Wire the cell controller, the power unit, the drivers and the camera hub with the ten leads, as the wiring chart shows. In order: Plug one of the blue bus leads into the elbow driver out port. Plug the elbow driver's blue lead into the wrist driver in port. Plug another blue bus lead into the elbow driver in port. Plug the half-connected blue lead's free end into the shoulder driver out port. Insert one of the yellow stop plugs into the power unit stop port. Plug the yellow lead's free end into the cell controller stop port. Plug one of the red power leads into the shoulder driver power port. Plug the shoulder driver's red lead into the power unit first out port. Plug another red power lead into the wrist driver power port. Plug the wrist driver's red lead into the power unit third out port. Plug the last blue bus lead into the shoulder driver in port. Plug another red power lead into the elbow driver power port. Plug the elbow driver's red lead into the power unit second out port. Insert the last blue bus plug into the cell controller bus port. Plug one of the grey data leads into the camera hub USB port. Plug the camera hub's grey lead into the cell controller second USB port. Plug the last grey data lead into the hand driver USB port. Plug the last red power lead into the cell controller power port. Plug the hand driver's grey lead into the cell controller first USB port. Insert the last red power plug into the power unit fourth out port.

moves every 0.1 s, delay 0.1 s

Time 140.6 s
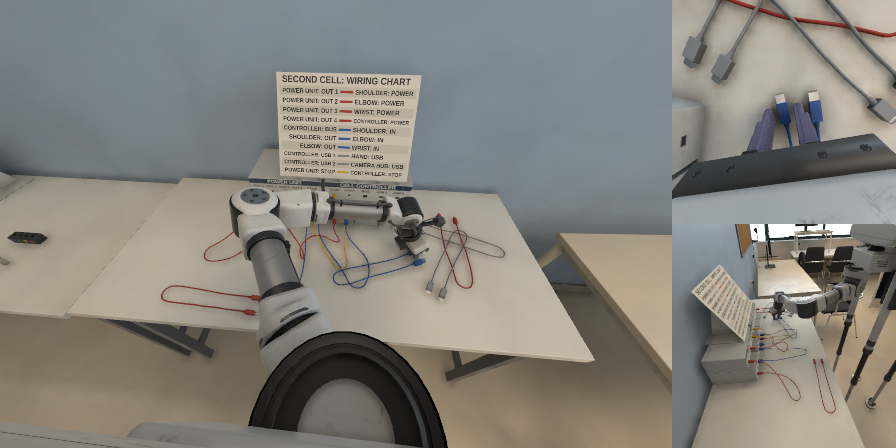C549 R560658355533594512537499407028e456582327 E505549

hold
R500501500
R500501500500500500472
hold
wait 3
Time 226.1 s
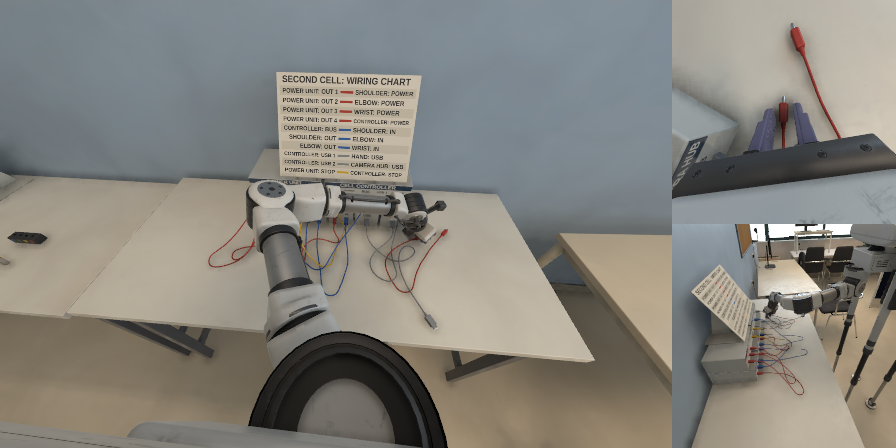C549 R568657371537589525557500418026e464580331 E505549

R501502501497501504500
R500501500
hold
R500500500500500500474
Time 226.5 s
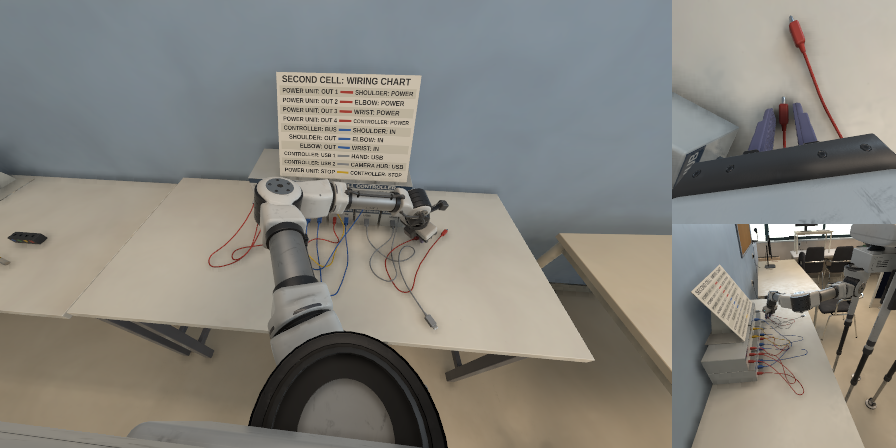C549 R569658371534591522556499417026e467580332 E505549

hold
hold
hold
hold
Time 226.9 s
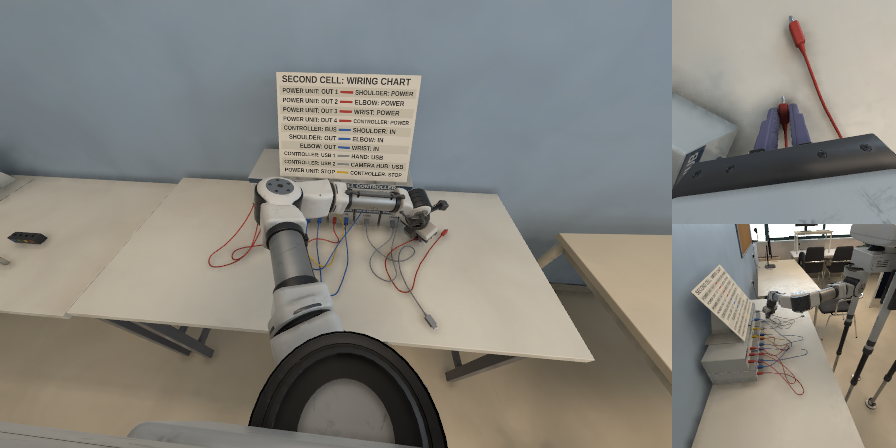C549 R569658371534591522556499417012e467580332 E505549

hold
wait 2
R500497498
R501491494
R501480489501497500500e498485499
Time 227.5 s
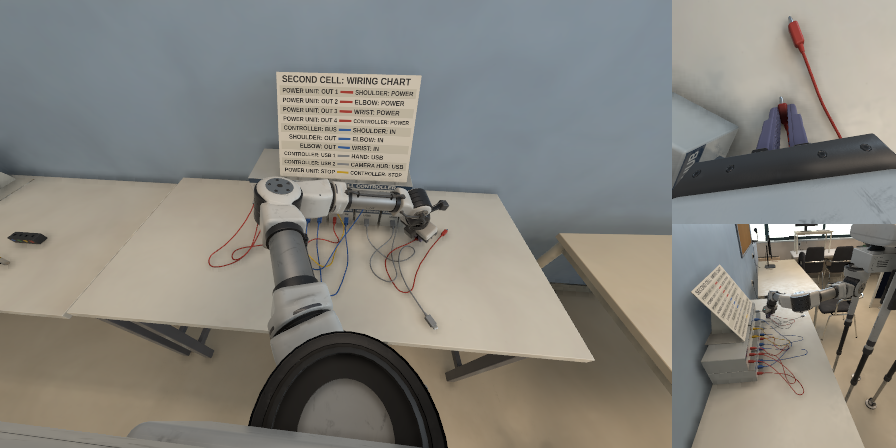C549 R569657370534591522556499417012e467579332 E505549

R500469485501494500500e496479498
R498456482500490499500e494473496
R495445481500486499500e490466493
R490443482500483499500e491464491
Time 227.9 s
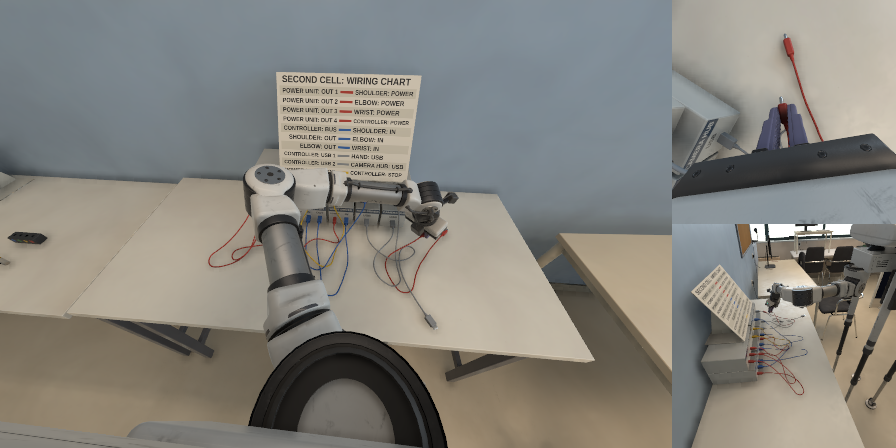C549 R568642364532591527565500424012e464571331 E505549

R484446486501482499500e487465488
R470459495501481499500e477470483
R455473504501481499500e468479478
R441487514501481499500e461491474
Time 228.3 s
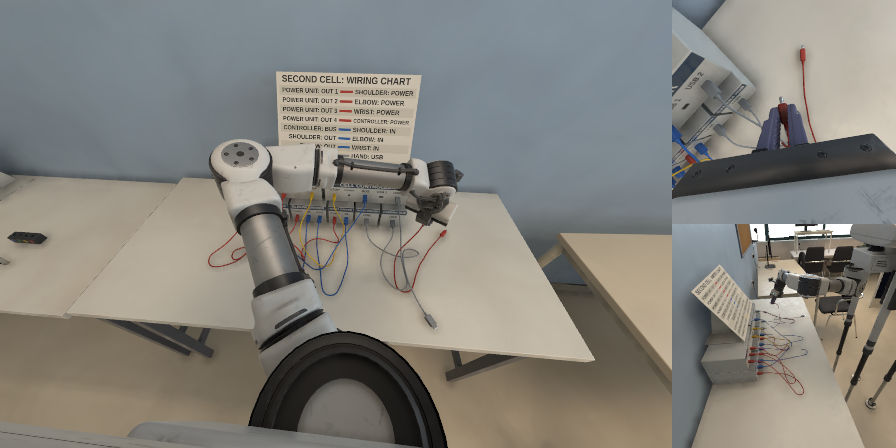C549 R559622360525590536582500443012e458557326 E505549

R434495519501481499500e457496470
R430499522501481500500e458498468
R429500522501482500500e463498467
R432501523501482500500e466500468
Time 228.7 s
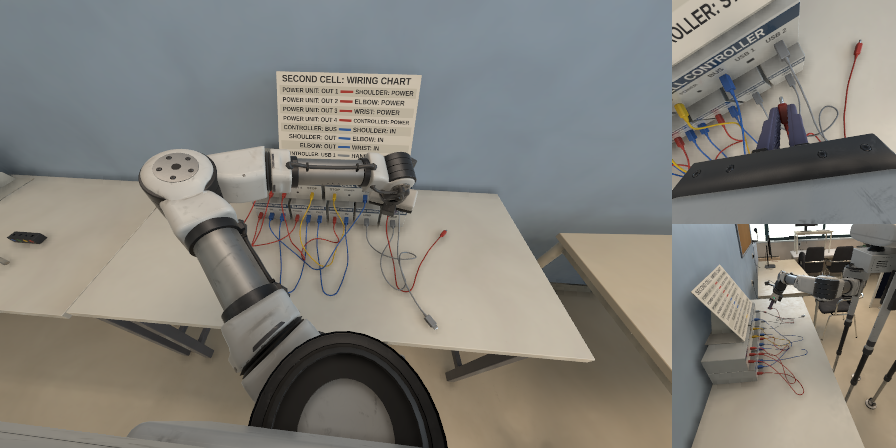C549 R532620367515589543594500467012e441554313 E505549

R437503523501483500500e474501473
R451507524501487500500e485504484
R466512526501491501500
R483516525501495501500
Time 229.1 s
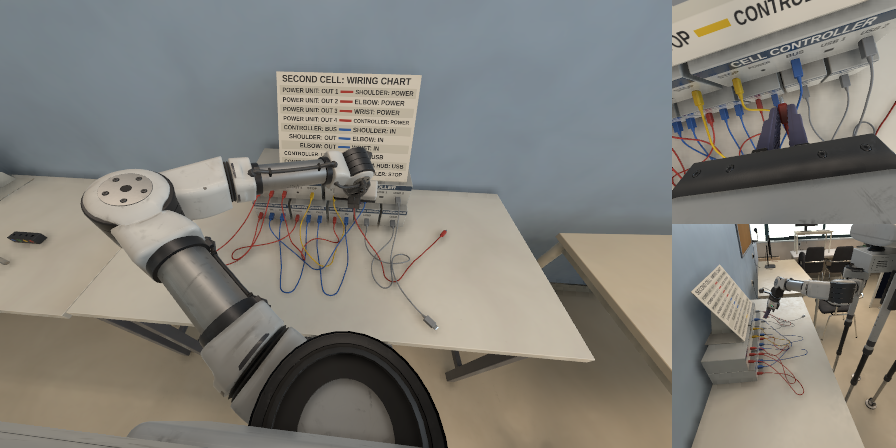C549 R509622377506588546599499488012e430555302 E505549

R494516523
R500512518500499500500
R501507512
R501503506
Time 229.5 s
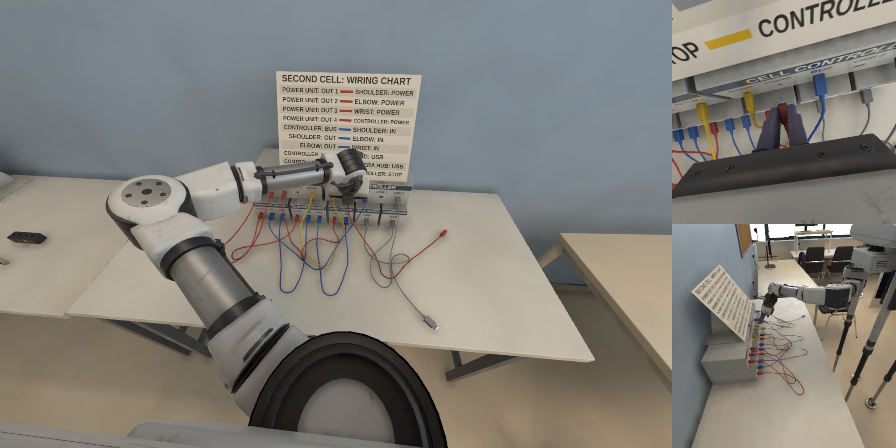C549 R506628385504588547600500491012e432560305 E505549

hold
hold
R500500500
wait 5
R500500501
R501501502
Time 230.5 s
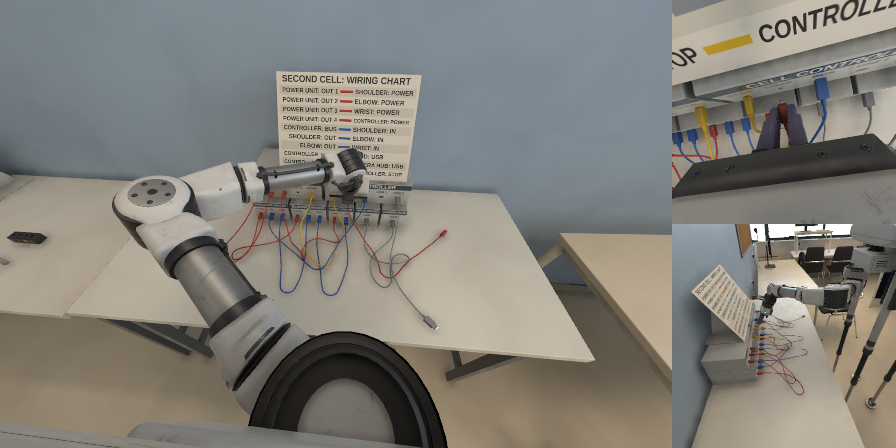C549 R506628386504588547600500491012e432561307 E505549

R501503503
R501504503
R501503503500499500500
R501503503
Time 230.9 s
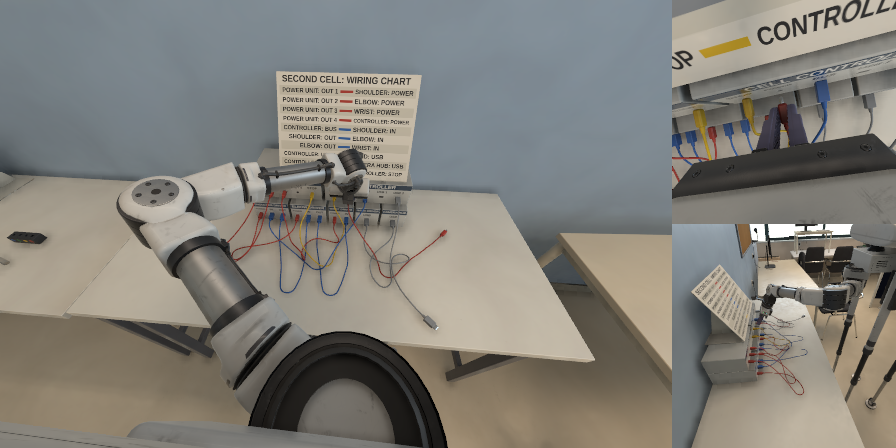C549 R506629387504588547600500491012e433562307 E505549

R500503504
R500502505e504497503
R501500505e504497503
R501499505
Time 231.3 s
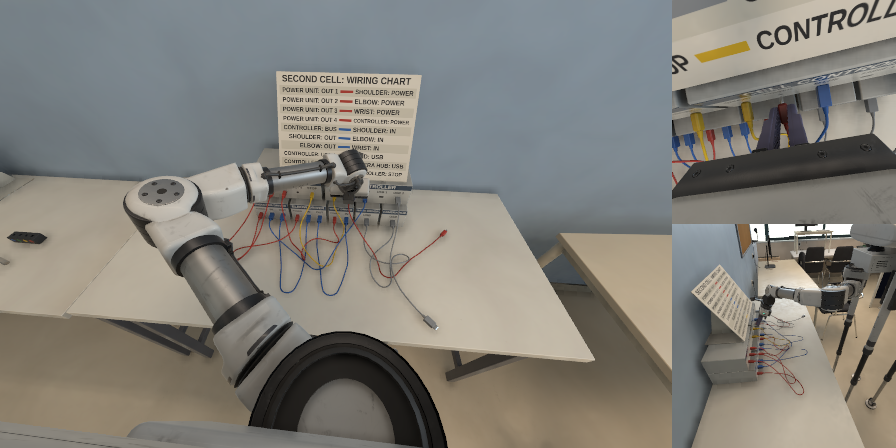C549 R506630389504588547600500492012e434562308 E505549

R501499506500500500500
R501499507
R501499508
R501499509
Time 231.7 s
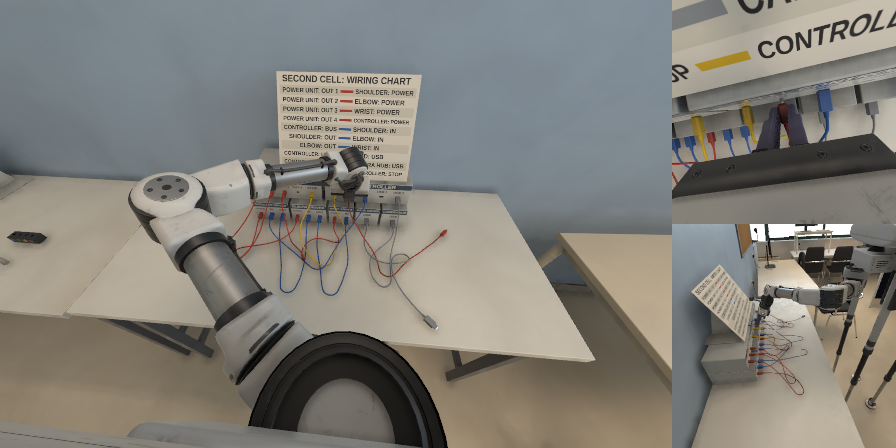C549 R507630391503589546600500493012e435562310 E505549

R501499511
R501500512
R501500510
R500500501501500500500
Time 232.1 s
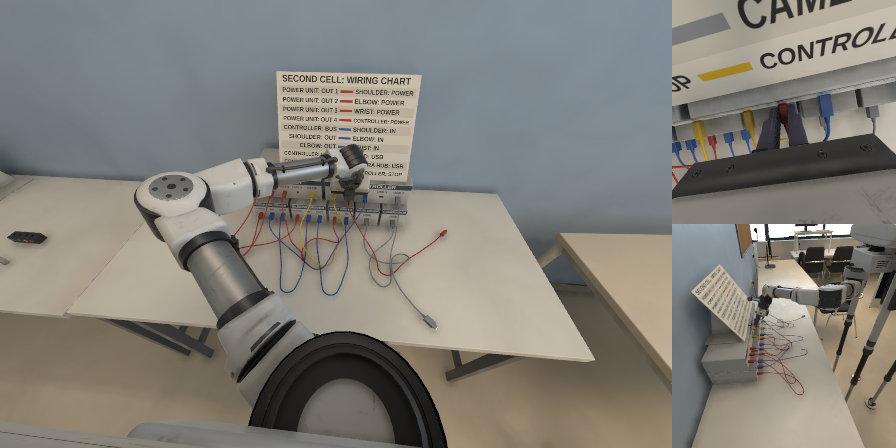C549 R507630392503589545600500493012e436562311 E505549

hold
hold
hold
hold
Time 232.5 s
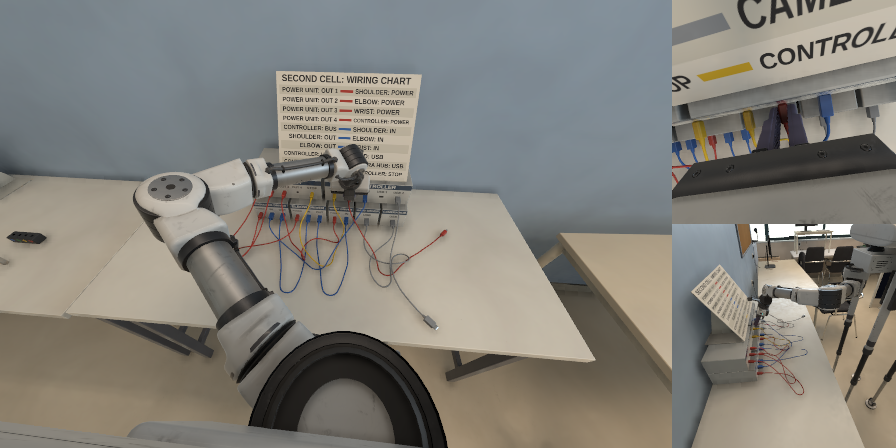C549 R507630392503589545600500493012e436562311 E505549

hold
R500500500502500500500
R500500499
hold
hold
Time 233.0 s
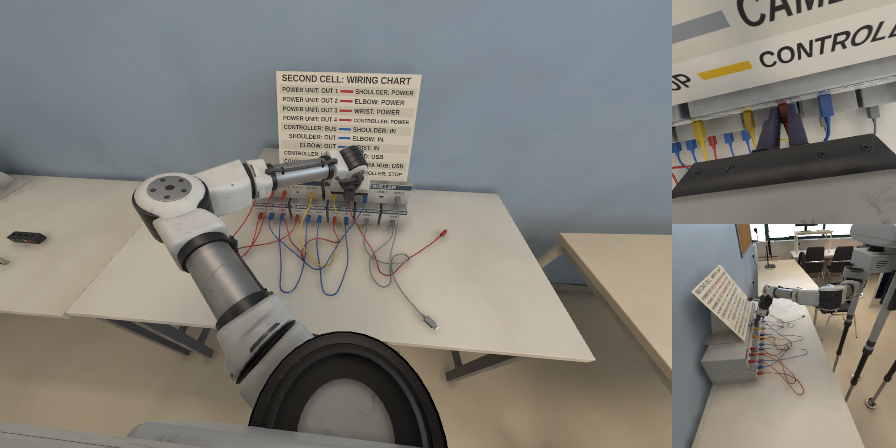C549 R507630392503589546600500492012e435562310 E505549

R500499499500500500511
hold
hold
hold
hold
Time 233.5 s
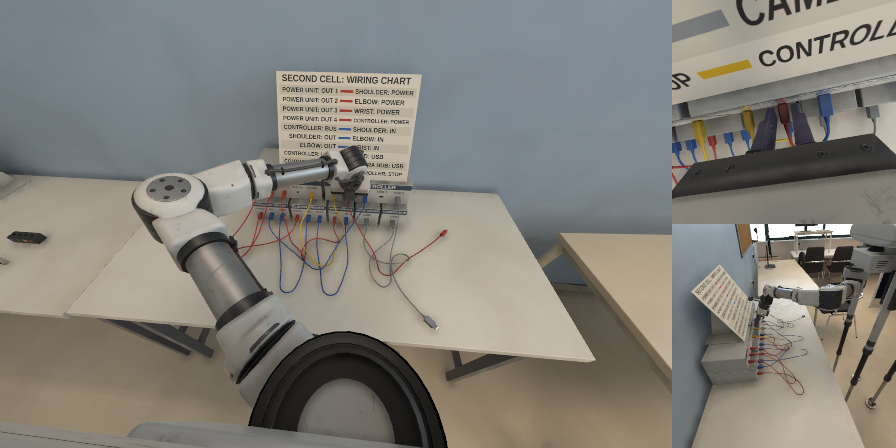C549 R507630392503588547600500492023e435562310 E505549

hold
R500499498
R500496495
R499491488500502500500
R498487479500505500500
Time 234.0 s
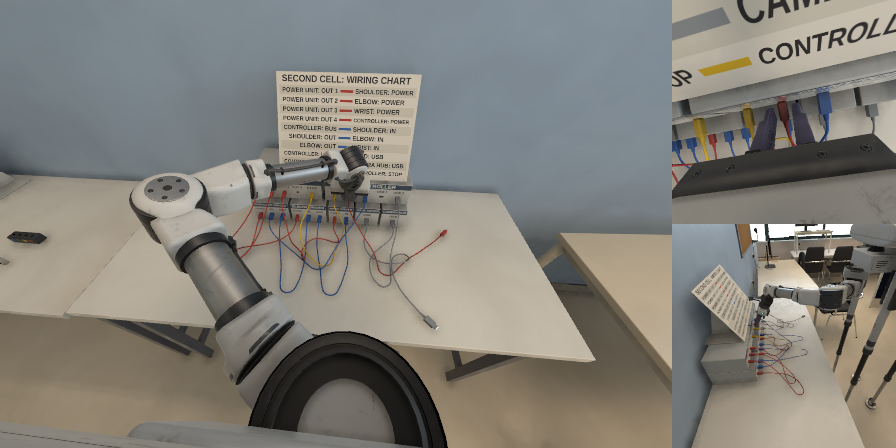C549 R507629390503588547600500492023e434561309 E505549

R497485468499512500507e482488476
R496487457499521500500e474491465
R498492447498530500500e470497458
R503498440498537500500e471506457
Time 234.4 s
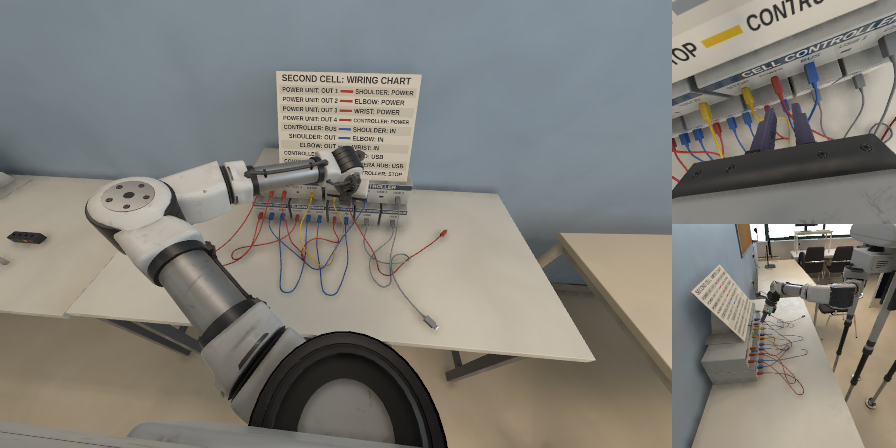C549 R506624378511589545597501476025e428558300 E505549

R513503438498541501500e478510466
R526508439498542501500e487515482
R537512442498542502500e497515500
R545515445498542502500e504515515
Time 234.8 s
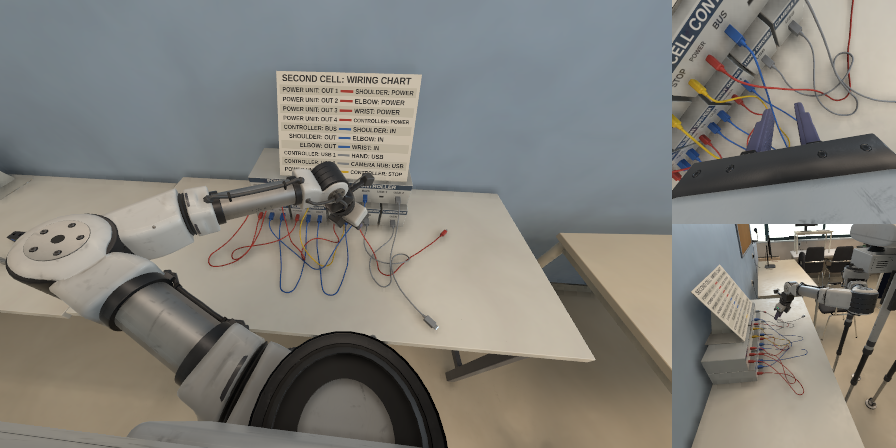C549 R512625350532590528565501424030e418563287 E505549

R549516446498543502500e513515528
R550516446498543502500e519514536
R550516447499542502500e528513543
R550515447500542502500e536513548
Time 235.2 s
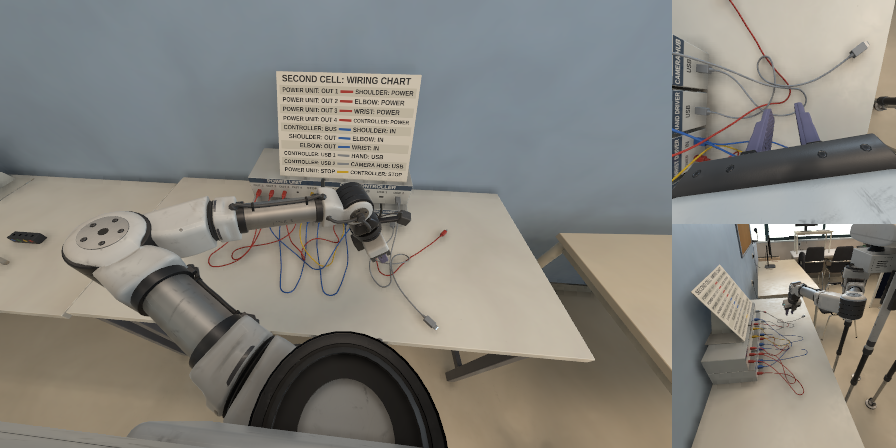C549 R530631331539592507517500401030e423567296 E505549

R549515447500541502500e546510551
R547516448500540502500e554510551
R542517454500536502500e557512546
R534519463500529501500e550513535
